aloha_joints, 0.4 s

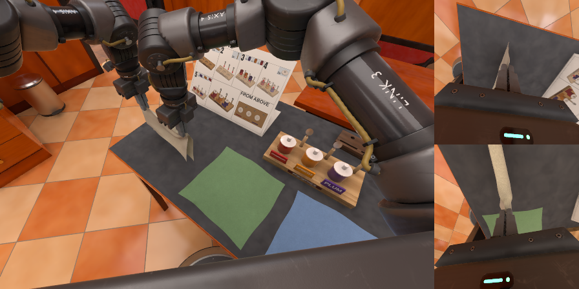R joints 109 -10 -110 79 -71 23 132, 512 54 156, 0 0 -100, 73 -68 0, 2. L joints 109 8 -129 62 -66 34 -169, 655 191 154, 0 0 -100, 73 -69 0, 2. Torso joints 657. Base. Head -7 53. Camera 124 -8 585, 60 -7 -80, -12 -99 0
[1.909, 0.147, -2.256, 1.081, -1.149, 0.588, -2.956, 0.02, 1.906, -0.175, -1.914, 1.373, -1.235, 0.400, 2.311, 0.02, 0.657, 0.000, 0.000, 0.000, -0.121, 0.919]

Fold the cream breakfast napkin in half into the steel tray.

[1.985, 0.175, -2.181, 1.214, -1.206, 0.567, -2.848, 0.03, 2.013, -0.102, -1.914, 1.539, -1.191, 0.449, 2.372, 0.03, 0.656, 0.000, 0.000, 0.000, -0.122, 0.919]
